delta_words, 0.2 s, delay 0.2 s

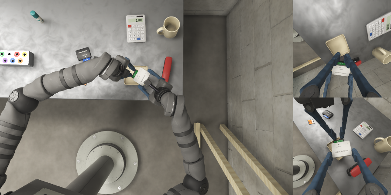R 1 970 162, -41 76 51, 53 -26 81, 68. L -75 978 206, 28 95 13, 52 -26 81, 13. Camera 1102, 0 100 8, 100 0 0

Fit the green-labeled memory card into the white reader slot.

R right 0 tipaway 0 close 10 L left 2 down 1 away 1 open 37
